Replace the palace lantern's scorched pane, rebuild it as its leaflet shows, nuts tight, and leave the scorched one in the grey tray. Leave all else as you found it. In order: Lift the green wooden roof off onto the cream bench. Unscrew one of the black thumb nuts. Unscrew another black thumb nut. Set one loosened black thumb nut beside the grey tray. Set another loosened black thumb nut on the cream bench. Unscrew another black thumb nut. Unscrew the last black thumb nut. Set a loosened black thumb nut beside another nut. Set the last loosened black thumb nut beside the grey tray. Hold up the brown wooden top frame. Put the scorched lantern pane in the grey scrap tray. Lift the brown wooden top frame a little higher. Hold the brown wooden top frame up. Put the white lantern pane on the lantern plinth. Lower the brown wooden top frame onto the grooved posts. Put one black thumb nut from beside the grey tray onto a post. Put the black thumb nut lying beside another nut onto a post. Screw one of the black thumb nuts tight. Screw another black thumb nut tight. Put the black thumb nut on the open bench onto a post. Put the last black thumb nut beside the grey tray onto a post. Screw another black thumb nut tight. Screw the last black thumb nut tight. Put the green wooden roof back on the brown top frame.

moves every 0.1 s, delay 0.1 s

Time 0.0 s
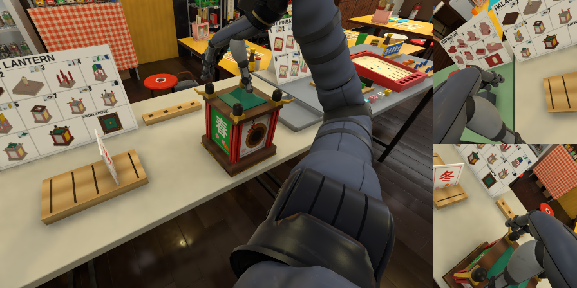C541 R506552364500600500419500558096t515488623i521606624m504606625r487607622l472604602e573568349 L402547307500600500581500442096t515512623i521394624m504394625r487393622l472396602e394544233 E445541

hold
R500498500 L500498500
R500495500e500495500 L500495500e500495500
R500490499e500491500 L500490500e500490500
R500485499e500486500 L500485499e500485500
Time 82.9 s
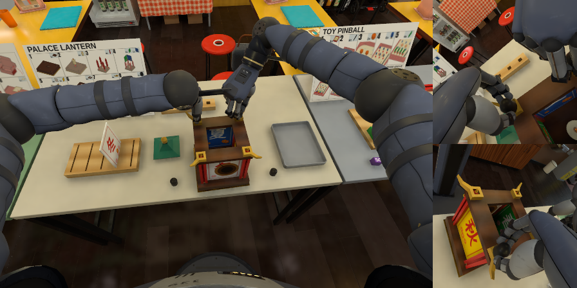C556 R518621361498600500450499413018t515531624i523563625m506563625r490543556l478542551e566564320 L485621357501600500524500403018t515469624i524436625m506436625r490457555l478458550e413572313 E500556

R501500499501509498500t500498500i500502500m500502500r501499500 L500500499499508501500t500502500i500498500m500498500
R501500499501536499500t500497500i500503500m500503500 L500500499499535501500t500503500i500497500m500497500
R501500500500551500500t500497500i500504500m500504500e557505486 L500500499500550501500t500503500i500496500m500496500e461487484
R500499500500555500500t500493500i500507500m500507500r500499502l500499501 L500500499500555500500t500507500i500493500m500493500r500501502l500501501
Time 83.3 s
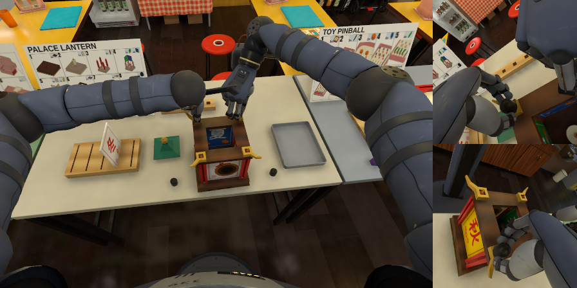C556 R518621362500600500429501429023t515528624i524566625m506566625r491542556l478542551e579566317 L485621357500600500498500400023t515472624i524433625m506434625r490457555l478458550e404570310 E500556

R500500499500551500500i500506500m500506500r499499504l501497503 L499500499500551500500t500507500r500501504l501502505e472484486
R501500499500545501500t500495500l501498505 L499500500500545500500r500502507l500502504
R500499500501541501500i500502500r500499506l500499503e533487485 L499499500500541499500l501501506
R500499501501538501500m501501500l500500502 L500499501500537499500r500500504l500501504
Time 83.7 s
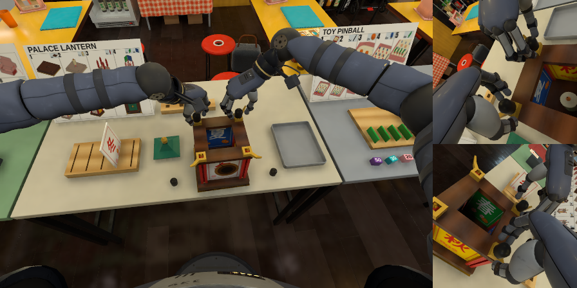C556 R518621362501600499400501495036t515522624i524572625m506572625r490541560l479539555e597564310 L485621357499600500431499428036t515479624i524427625m506427625r490459561l478460554e396564306 E500556

R501500500500535501500r500500504l500500502 L499499501500535499500r500500502l501501504
R501500499500534500500r500500502e512481494 L500499501500535499500r500500502l500500502
R500500499500534500500r500500502 L500500501500534499500l500500502
R499500499500533501500l500500502e505498497 L501500500500533500500r500500502l500500501e516518507
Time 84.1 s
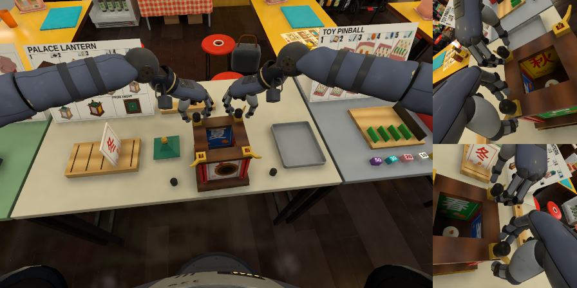C556 R518622362501600500412501548037t515521624i524573625m507573625r490540565l478539557e603557306 L485621357500600500404500474037t515479624i524427625m506427625r490459564l479461559e398566307 E500556

R499500499500533500500e503518497 L500500500500533500500r500501501e520522508
R500500500500536500500e497531498 L500501500500536500500m501500500r500501501
R500499501501544500500l501500501e488539501 L500500501500543501500
R500500501501551500500 L500500500500550501500t500499500
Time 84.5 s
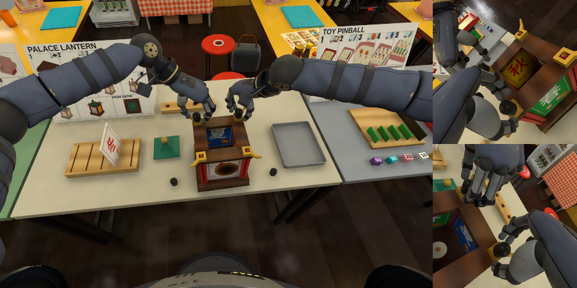C556 R518621361500600499449501586037t515521624i524573625m507573625r490540566l478539559e602568306 L485621357500600500404500528037t515479624i524427625m506427625r490460566l479461560e410571313 E500556

R500500501500554500500t500505500i500498500m500498500r500500499 L500500500500553500500t501495500i500502500m500502500r500500499l500500499
R500499501500547499500i500495500m500496500r499500500 L500500501500547500500t500495500i500505500m500505500r499500500l501500500
R499500500500527499500t500511500i500488500m500489500 L500500500500527501500t500489500i500512500m500512500
R499499500500508499500t500510500i500488500m500489500r500500501 Lt500490500i500512500m500511500r500500501
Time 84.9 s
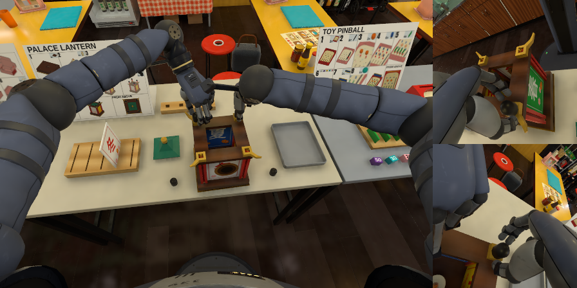C556 R518621361499600500518500598030t515525624i524570625m507570625r490540566l479539559e590574310 L486621357501600499445501584030t515475624i524430625m507430625r490460565l479461559e428569319 E500556

Rt500503500i500499500m500499500r500501500 L499499500t500497499i500501499m500501499
R500500499500499499500t501506498i499500499m499501499r500501498l500500498 L500499500501499501500t501494498i499500499m499499499r500500498l500500498
Rt501511496i499498498m499499498r500500497 L500500500t501489496i499502498m499502498r500500497
R501500500500492500500i499495498r500500497l501500497 L500500500500492500500l501500497
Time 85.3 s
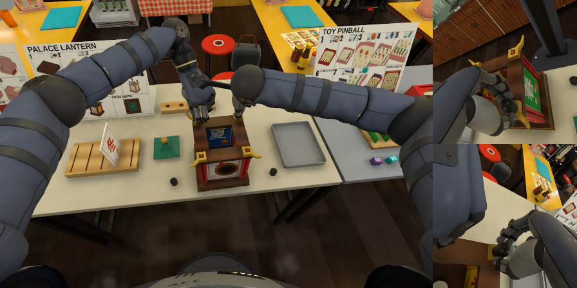C556 R518621362500600500520500598020t515530624i524566625m506566625r490541565l479539559e590574311 L485621357500600500447500585020t515470624i524435625m506435625r490460565l479461559e428569319 E500556

R501500499500472500500t501510497i499492498m500494498r500500497l501501497 L500500500500472500500t501490498i499506499m500505499r500500497e471502492
R500499499500454500500t501509498r500500497 L500499499500454500500m500505498r500500497l501499497
R500499499500448500500t500509498m500495499r500500497l500500498 L499499499500448500500
R500500499500450500500m500496499r500500497l500500498e522476491 L499499499500450499500t502489497i499506498m500506498r500500497l500500498e453502479
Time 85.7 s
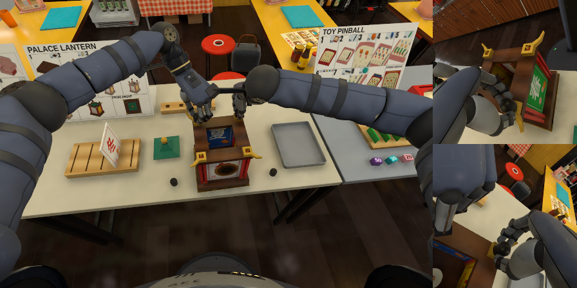C556 R518621361501600500472500596018t516531624i523564625m506563624r490540561l479540555e601571306 L485621357499600500413499550018t514469624i524436625m506436625r490460561l479460555e412571313 E500556

R500500500500456501500m500497499l500500498e514464498 L500499500501456499500l500500498
R501500500499462501500t499510497r500501497l500501498e506468501 L500499500500462499500r500499497l500500498
R501500501499465501500 L500499500500465499500
R501500501500466501500 L501499500501465499500r500499498l500499498
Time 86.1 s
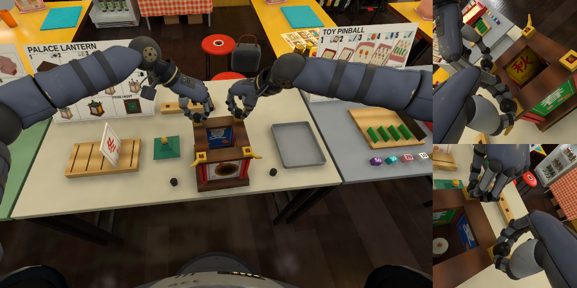C556 R518621361501600500420501560018t516531624i523564625m506563624r490541558l479540553e604559306 L485621357499600499401499487018t514469624i524436625m506436625r490460558l479460553e399569307 E500556

R500500500500465501500r500501499l500501499 L501499499501465499500
R500499500500465500500 L500499499500465500500e493501495
R500499500500463500500 L501500500499463500500r499499499l500499499
R500500500500461500500t499510497i499494498r499501499l500501499e473509514 L501500500499461500500
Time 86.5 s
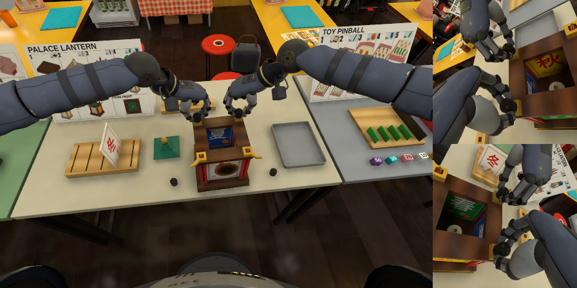C556 R518621362500600500402501518018t515531624i523564625m506564624r490542557l478541552e600563308 L485621357500600500417500444018t514469624i524436625m506436625r490459557l479459552e395568305 E500556

R500500500500458500500 L500499500500459500500
R500500499500453500500e457501519 L500499500500453500500i499505499r500498499
R499500499500448500500 L501500500500447500500
R500500500500446500500 L501500500500445501500
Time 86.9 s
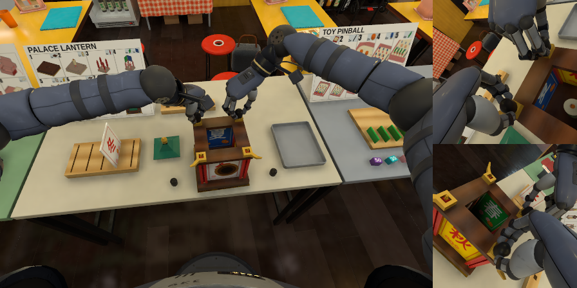C556 R518621361500600500416500445018t515531624i523564625m506564624r490542556l478542551e579566317 L485621357501600499477499403018t514469624i524436625m506436625r490457556l478458551e404573309 E500556

R500499500500453500500 L500499500500452501500e540509517
R500499500500473499500 L500499500500473501500
hold
hold
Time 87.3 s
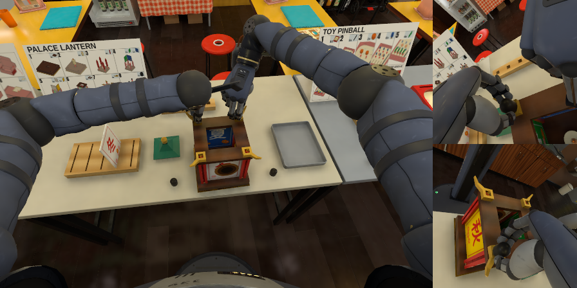C556 R518621361499600499457499410018t515531624i523564625m506564624r490542556l478542551e565565320 L486621357501600500531500405018t514469624i523436625m506436625r490457556l478458551e414575313 E500556

hold
hold
L499499499
R499499499
hold
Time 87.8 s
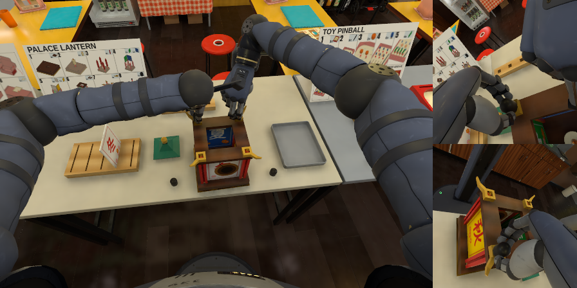C556 R518621361500600499457499410018t515531624i523564625m506564624r490542556l478542551e565565320 L485621357500600500531500405018t515469624i523436625m506436625r490457556l478458551e414575313 E500556

hold
R500499499500499500500t500509498i500495499 L500500500500498500500t501490497
R500499500500502500500t500504499i500498500m500498500 L500500500500501500500t501496499i500502499m500502499
R500499500501521500500t500499500i500501500m500501500e525499497 L500500499500522500500t500501500i500499500m500499500
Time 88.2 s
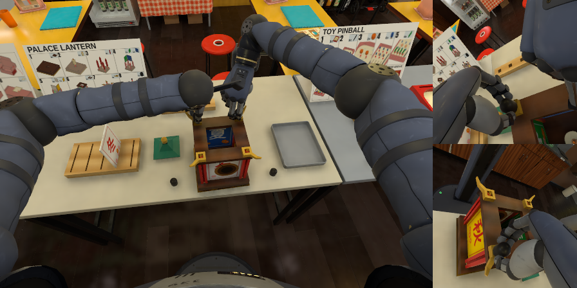C556 R518621361500600500457500410018t515531624i524564625m506564624r490542556l478542551e565565320 L485621357500600500532500405018t514469624i523436625m506436625r490457556l478458551e414576313 E500556

R501500499501543500500t500498500i499502500m500502500 L500500499500544500500t500502500i500498500m500498500
R501500499500553500500t500497500i499503500m500503500 L501499499500553500500t499503500i500497500m500497500
R501499499500554500500t501497500i500504500m500504500e556501481 L501499499500554500500t499504500i500496500m500496500
R501499500500549501500t501493500i500506500m500506500r500498502l500499501 L500500499500549500500t500507500i500494500m500493500r500501502l500501501e475481489
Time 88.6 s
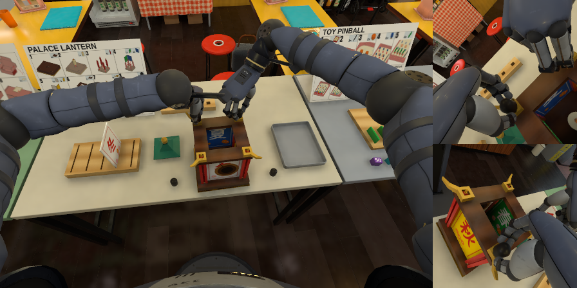C556 R518621362501600500412501453024t514528624i523567625m506566625r490542556l478542551e587566314 L485621357499600499469499405023t515472624i524433625m506434625r490457556l478458551e400571307 E500556

R500499500500544501500m500505500r500498506l501498505 L499500499500544499500i500495500r500502506l501502506
R500500500500541501500t500495500i500503500r500500505l501497505e530485486 L499499500500540499500r500502504l500501504
R500500500501537501500m500502500r500500503l500499504 L500499501500537499500t500502500r500503504l500501503
R501500500501535500500i501501500r500500502l500500503 L500499501500535499500i500499500r500502504l500500502
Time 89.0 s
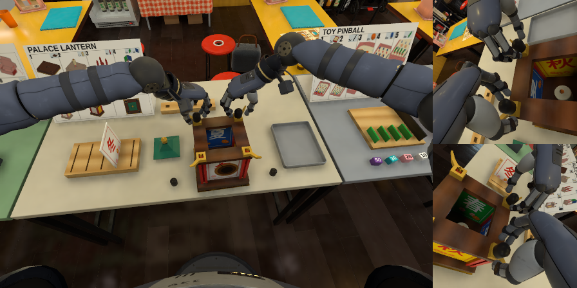C556 R518621362501600500401501517035t515522624i523572625m506572625r490541561l478540555e601560308 L485621357498600500417499444035t515478624i524428625m506428625r490459560l478460555e396566306 E500556

R501500499500534500500r500500502 L500500501500534499500
R500500499500533501500r500500502e505490497 L500500500500533499500
R499500499500533501500r500500502l501500501e503506497 L500500500500533500500r500500502l501500502e518510509
R499500500500534500500r500500502e500522498 L500500500500534500500
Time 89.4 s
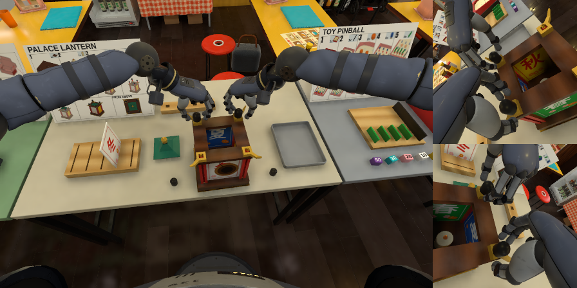C556 R518622361500600500422501563037t515521624i524573625m506573625r490541563l478540558e604558306 L485621357500600500400500492037t515479624i524427625m506428625r490461564l478460557e402570309 E500556

R500500501500540499500l500500501e493536500 L500501500500540500500r500499501l500500502
R500499501501548500500t500501500i500499500r500499502l500499501e483538504 L500500501500547501500t500499500m500501500r500499501
R501500501501553500500t500502500 L501500500500552501500t500498500m500500501
R501500501500554499500t500500501 L501500500500553501500t500499500l501501501
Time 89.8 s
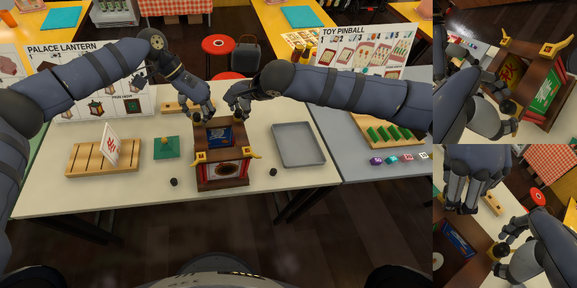C556 R518621361500600500477500597036t515521624i524573625m506573625r490540566l478539559e597571308 L485621357500600500416500554036t515479624i524427625m506428625r490460566l478460559e418570316 E500556

R499499500500538499500t500508500i500492500m500492500 L500500500500537501500t500492500i500508500m500508500
R499500500500515499500t500511500i500489500m500489500 L499499500500515501500t500489500i500511500m500513499
Rt500511500i500489500m500489501 Lt500489500i500511500
Rt500502500i499499500m500501500 Lt500496500i500504500m500505500
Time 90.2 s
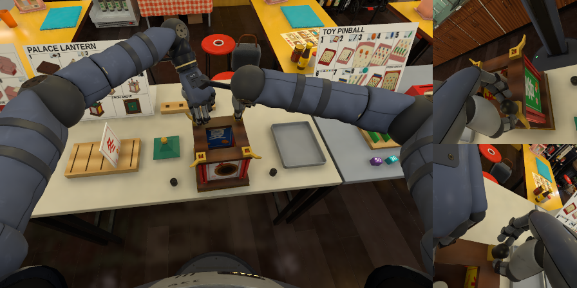C556 R518621362500600500521500598021t515529625i524564625m506565625r490540566l478539559e590573311 L485621357500600500447500585020t515471624i524435625m506436625r490460566l479461560e428568319 E500556

Rt501506498i499499499m500501499r500501498l501500499 Lt500499499i499500500m500501500
R501500500500498500500t502511496i499497498m500499498r500500497l501501497 L500501500500498500500t501493498i499501499m500502499r500500499l500500499
R500500500500482500500i499495498m500497498 L500501500500482500500t501488496i499504498m500505497r500500497l500500497e481501496
R500500500500461500500t501511497i499492498m500495499r500500497 L500500500500461500500t501487496i500505498m500506497l501500497
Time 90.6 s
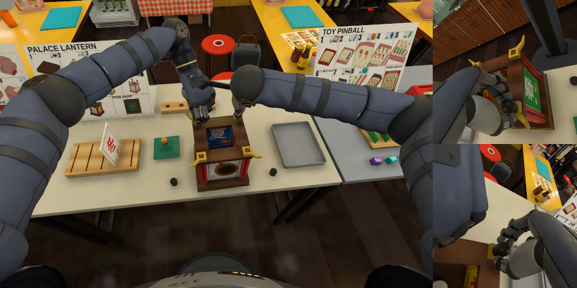C556 R518621362500600500516500599019t515532624i524565625m506565624r490540564l479540557e592573310 L485621357500600500443500582019t515471624i523436625m506437626r490460566l479461559e425569318 E500556

R500499499500450500500i499491498r500500497l501500498e533488484 L499500499500450500500i500506499r500500497
R500500498500448500500l500500498e527479488 L499499499500448500500t502488497r500500497l501499497
R500500499500453501500r500500497l500500498e517470495 L500499500501453499500
R501500500499460501500l500500498e508467500 L500499500501460499500r500500497
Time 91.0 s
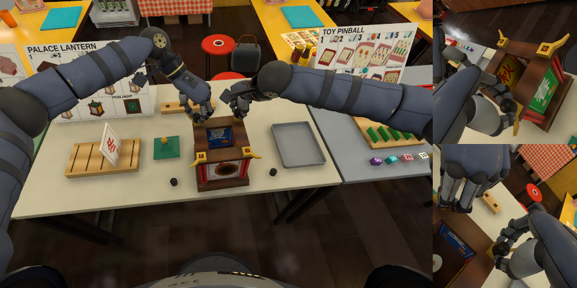C556 R518621361501600500446501584018t515531624i524564625m506563624r490540561l479540555e603564306 L485621357499600500403499523017t514470624i524437625m506437625r490460562l479461556e405570311 E500556

R501500501499465501500r500501497l500501498e500476503 L500499500500465499500r500500497l500500498
R501500501500466501500 L500499500500466499500
R501500500500466501500 L500500499501466499500r500499497l500500498
R500500500500466500500r500501498l500501498 L501500499501465500500e490497494
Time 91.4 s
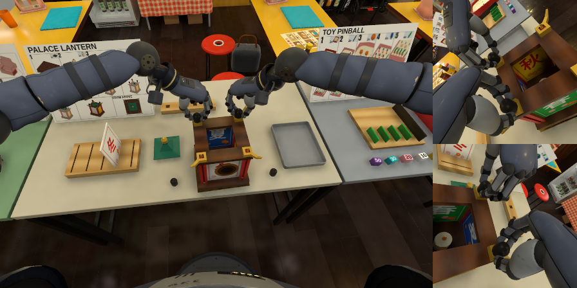C556 R518621362501600500410501544018t515531624i524564625m506563624r490541558l478541553e603560306 L485621357500600500405500469017t514470624i524437625m506437625r491460559l479460553e397567306 E500556

R499500500500464500500 L501500499500464500500
R500500500500462501500 L500500500499463500500r499499499l500499499
R500500500500460501500t500509497i499494498m500498499r500502499 L500500500499461500500
R500500500500456500500t500510497i499493498e463503517 L500500500500456500500
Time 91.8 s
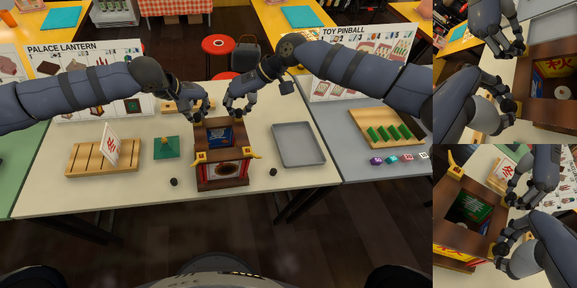C556 R518621362500600500401500490018t515531624i524564625m506563624r490541556l478542551e593566311 L485621357500600499436499424017t514470624i524437625m506437625r490459557l479460552e397568306 E500556

R500500499500450499500t500511497m500497499 L500500500500450500500t503488497r500498499l500499499
R500500500500447499500 L500500500500446500500
R500500500500446500500m500497499e440493515 L501500500500446501500
R500499500500460500500t501505499i499497499m500499499 L501500500500459501500t501495499i499502499m500503499r500501500
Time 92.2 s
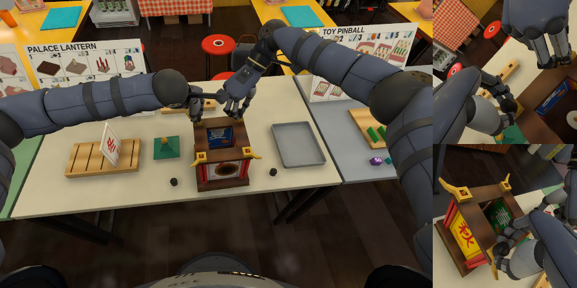C556 R518621362499600500435499424018t514531624i524564625m506563624r490543556l478542551e570565319 L485621357501600500506500400017t515470624i524437625m506437625r490457556l478458551e410574312 E500556

R501499500500481499500t500499500i500501500m500501500 L501500499500480501500t499500500i500499500m500499500l500501501
R501500499501509498500t500498500i500502500m500502500 L500500499499508502500t500502500i500498500m500498500
R501500499501536498500t500497500i500503500m500503500 L500500499499536502500t500503500i500497500m500497500e470489490
R501500500500551499500t500496500i500504500m500504500e557504486 L500500499500551501500t500504500i500496500m500496500
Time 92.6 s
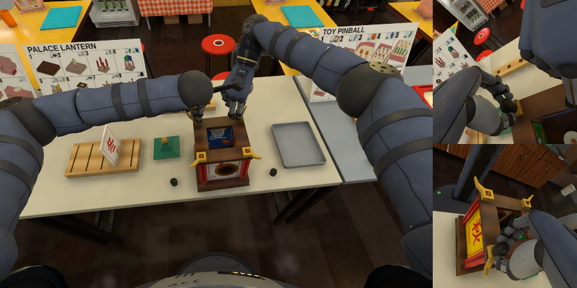C556 R518621362500600500444500417022t514529624i524566625m506565624r490543556l478542551e573565319 L486621357500600500517500402021t515472624i524435625m506436625r490458556l478459551e409573311 E500556

R501500500500555500500t500493500i500506500m500507500r500498502l500499502 L500500499500554500500t500508500i500492500m500491500r500501502l501500502
R500499499501551501500i500505500m500506501r500499504l500499503e553499480 L499500499499551499500t500506500m500493500r500501506l501502503e471484486
R500499500501545501500t501495500r500498507l501498506 L499499500499545499500l501501505
R499499500500541501500e532487485 L499499500500540499500l500501503
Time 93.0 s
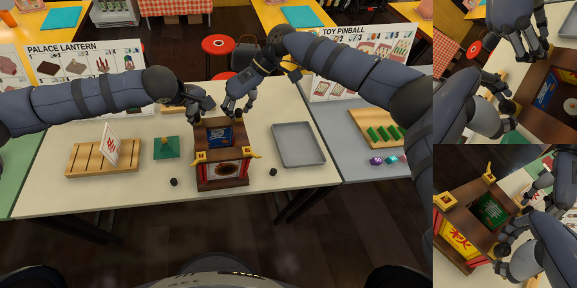C556 R518621362501600500402501480035t514523624i524572625m506572625r490542559l478541553e594564311 L485621357499600499443499418036t514478624i524428625m506428625r490460560l479461554e396567306 E500556

R499500500501538501500m500501500r500500504l500500503 L499500500500537499500r500500502l500500502
R500500500501535500500r500500502l500500502 L499500501500535499500r500500502l500500502
R500500499500534500500r500500502l500500502e512479494 L499499501500534499500r500500502
R501499499500534501500 L500500500500534500500t501500500r500500502
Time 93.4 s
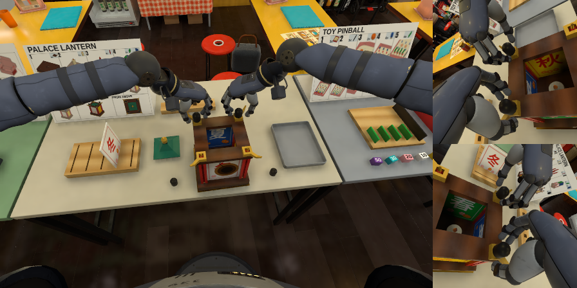C556 R518621362501600500407501536037t515521624i524573625m506573625r490541564l478540558e602556307 L485621357499600500408499461037t514479624i524427625m507427625r490459563l478461557e397566306 E500556

R501500499500533501500r500500502 L501500500500533500500r500500502l501500502
R499500499500532500500r500499501l501500501e503517497 L501500500500532500500e510505504
R499500500500534500500e500537497 L500500501500535500500
R501500501500543500500e491543500 L500500501500543501500e536506517
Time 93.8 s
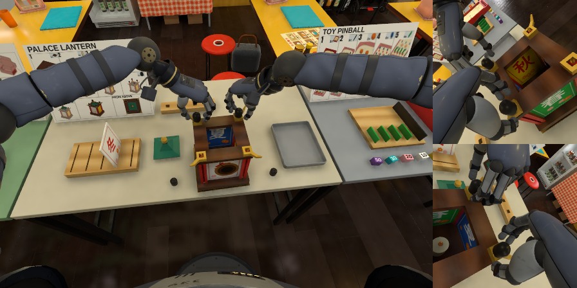C556 R518620361501600499435501576037t515521624i524573625m506573625r490540566l479540559e604560306 L485620357500600500401500510037t515479624i524427625m507427625r490459566l479461559e405568311 E500556

R501499502501550500500t500503500i499497500m500497500 L501500500500549501500
R500501501501554499500t500504500i499498500m500498500 L500501500500552501500t500495500i499502500m500502500
R499499501500549499500t500503500i500496500m500496500 L500500501500549500500t500496500i500504500m500504500
R499499499500529499500t500510500i500489500m500489500 L500500500499529500500t500488500i500512500m500512500e532492509
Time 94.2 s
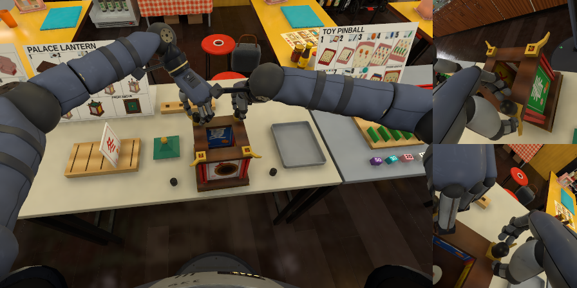C556 R518621362499600500505500600032t515524624i523571625m506571625r490540566l479540559e592571311 L485620357501600500434500575034t515477624i524428625m506428625r490459566l479461559e425569318 E500556

Rt500501500i500498500m500499500 L500499500500509501500t500490500i500512500m500512500
R500500499t500505499i499498499m500498499r500500499l500500499 L499499499t500496499i499501499m500501499
Rt501509497i499497498m500497498r500500497l500500497 Lt501493498i499501499m500500499r500500498l500500498
R500500500500499500500t501513497i499494499m500493498 L500500500500499501500t501487496i499503498m499502498r500500497
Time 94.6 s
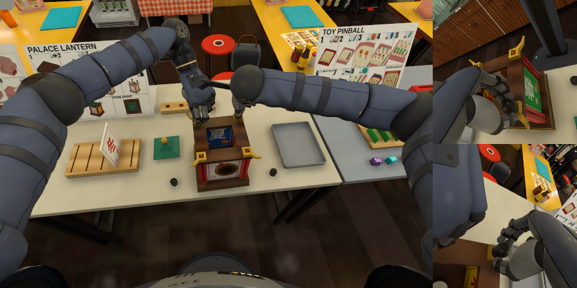C556 R518621362500600500521500598023t515528624i523566625m506567625r490540565l479540559e590572312 L485621357500600500447500585021t515471625i524435625m507436625r490459566l479461559e428568319 E500556

R500500500500494500500i500494499r500500497 L500500500500493501500t501489497l501500497
R501500500500474500500r500500497l500500498 L500500500500474500500t500489497i499507498m500506498r500500497
R501500499499456500500t500505499i500496499m500499500l501501498 L500500500501456500500t501490497r500500497l501499497
R500500499499452500500t500506499r500500497l501501498 L499499499500452500500e452505482
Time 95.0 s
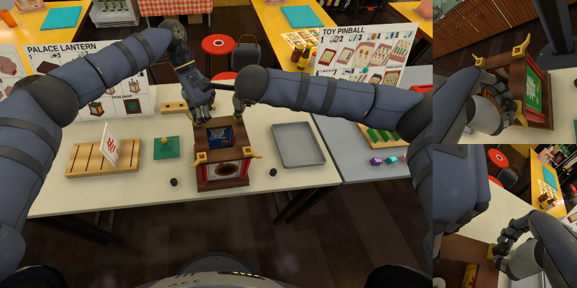C556 R518621362500600500494500600018t516531623i524565625m506563624r490540561l479540556e597570308 L485621357499600500426500568018t514468624i524435625m506436625r490460562l480461556e418570316 E500556

R500500499500453501500t500508498i499495499m500498499r500500497l500501498e523484489 L500499499500453499500r500500497l500500498
R500501500500457501500t500510498m500497499l500500498 L500499500500457499500t503489497i499505499l500500498
R501501500500462501500i499494499r500501498l500500498e507484498 L500499500501462499500r500499497l500500498
R501500500500465501500t500510497i499493498m500496499l500500498e500481503 L500499500501465499500
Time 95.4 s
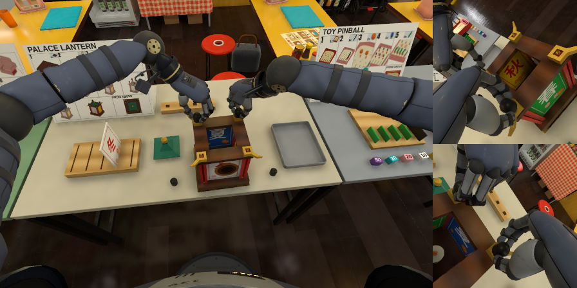C556 R518621361501600500432501574018t516531624i523565625m506563624r491540558l479541553e604563305 L485621357499600499400499506018t514469624i524436625m507436624r490460559l479460553e402569309 E500556

R501500500500465501500t500511497m500495499r499501499l500501498 L500499500500465499500
R500501500500465500500t500510497r499501499 L500499500500464499500r499499498l500499499
R500500500500464500500 L501500499500464500500
R500500500500462500500 L501500499500463500500
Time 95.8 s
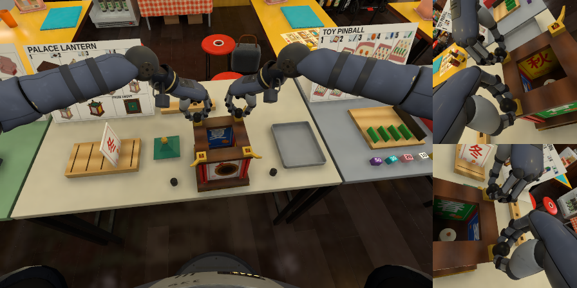C556 R518621362501600500407501535018t516531624i523564625m506563625r490541557l479541551e603562306 L485621357500600500408500460018t514469624i524436625m507436625r490459557l479460552e396567306 E500556

R500501500500461501500t500511497r500501499 L500500500500462500500
R500501499499460500500e469505516 L500500500500460500500r500499499l500499499
R500500499500454499500 L500500500500454500500
R500500500500449500500 L500500500500448500500
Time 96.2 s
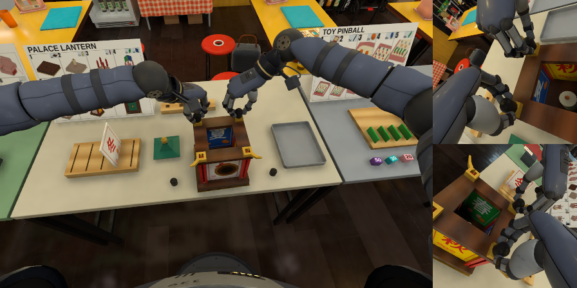C556 R518620362500600500405500469018t516531624i523564625m506563625r490542556l478542551e587566314 L485621357500600500453500412018t514469624i524436625m507436625r490458556l478459551e399569307 E500556

R500501500500447500500e442493520 L500500501500446500500
R500501500500448499500 L500499501500448501500
R500500500500466499500 L500499500500466501500
R500500500500488499500 L500499499499487501500
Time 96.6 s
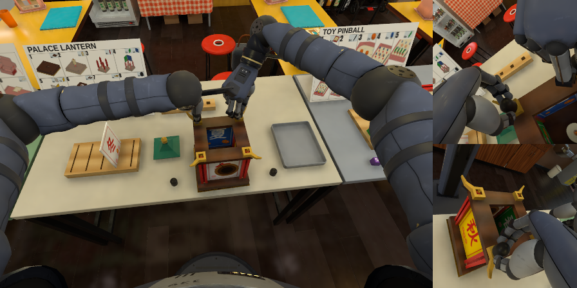C556 R518620361499600500453499412018t516531624i523564625m506563625r490542556l478542551e565564320 L486621357501600501527500404018t514469624i524436625m507436625r490457556l478458551e413574313 E500556

R501500499t500509498i499494499m500497499r500501499
R501500499t500507498i500495499m500498499
L500500500500500501500
hold
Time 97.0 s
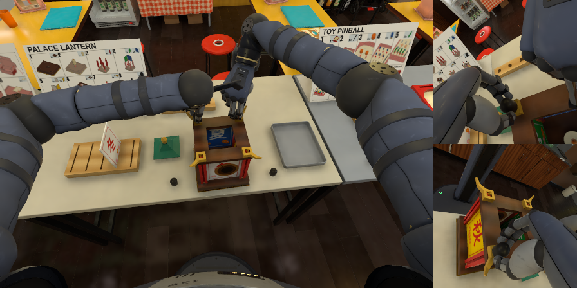C556 R518620362500600500457500410018t515531624i524564625m506563625r490543556l478542551e565564320 L485621357500600500532500405018t515469624i524436625m507436625r490457556l478458551e414574314 E500556

R500501500
hold
Lt503493498i500503499m499503499
Rt500509498m500497499
Rt500510497i499494498m500496499
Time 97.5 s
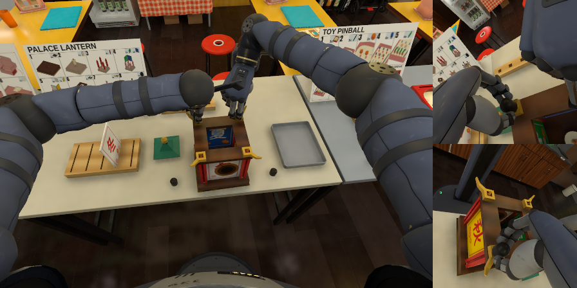C556 R518621362500600500457500410018t515531624i524564625m506563625r490543556l478542551e565564320 L485621357500600500532500405018t515469624i524436625m506436625r490457556l478458551e415574314 E500556

Rt501511497
R500501500500499500500t500506498i499497499m500498499 Lt501496499i499502499m500502499
R500501500500498500500t500501500i500500501m500500499 L500499500500499500500t500499500i500501500m500501500
R500501500500508500500t500498500i500501500m500502500 L500500500500508500500t500501500i500499500m500499500
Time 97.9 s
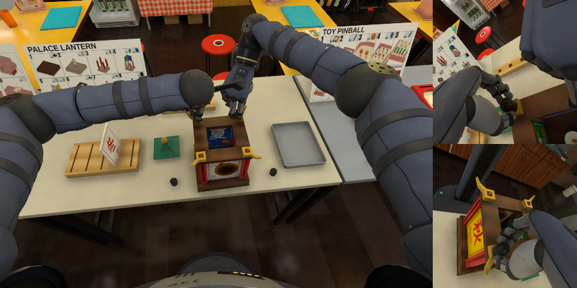C556 R518621362500600500458500409019t516530624i524564625m506563624r490543556l478542551e564564320 L485621357500600500532500405019t515470624i524435625m506436625r490457556l478458551e415574314 E500556

R500501500501531500500t500497500i500503500m500503500 L500500500500531500500t500503500i500497500m500497500e474490491
R501501500501549500500t500496500i500504499m500504500 L500500499500548500500t500504500i500496500m500495500
R501499499500554501500t500493500i500507500m500507500r500499502l500499501e560504482 L501499498500554500500t500508500i500493500m500493500r500501502l500501501
R501499499500552501500t500493500i500506500r500499504l500499503 L500499498500552500500i500495500m500494500r500501504l500502504
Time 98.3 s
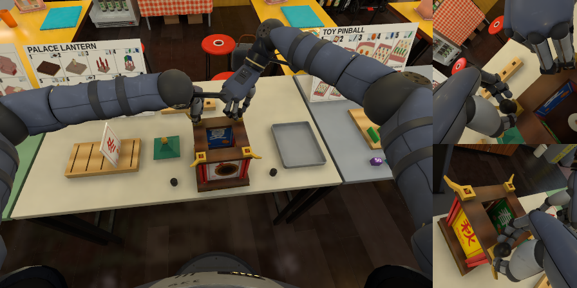C556 R518621362501600500418501442026t515527624i524568625m506567624r490543556l478542551e578566317 L485621357499600499481499402026t515473624i524432625m506432625r490457556l478458551e405571310 E500556

R500498499500546501500m500505501r500498507l500499503 L499499500500546499500r500502507l501502506e479483490
R499499500500541501500l501499506e534491484 L499500500500541499500l500500504
R499499501501538501500r500499503l500499504 L498500501500538499500l500500502
R500500500501536500500r500500502l500500503e520483490 L499500501499535499500r500500502l500500502
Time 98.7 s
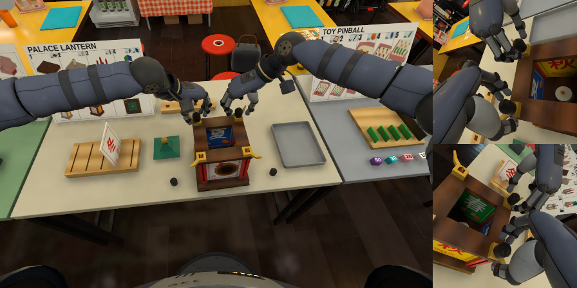C556 R518621362501600500401501514037t515521624i524573625m506573625r490540563l479540557e599563308 L485621357499600500419499442036t515479624i524428625m506428625r490460562l478460556e396564306 E500556

R501500499500534500500r500500502l500500502 L500499501500534499500r500500502
R501499499500534501500 L501499500500534499500r500500502
R500500499500533501500r500500502e506496496 L501500500500534500500r500500502l501500502e516518507
R499500500500533500500r500500502l500500501e502512497 L500500500500533500500r500500502e520522508
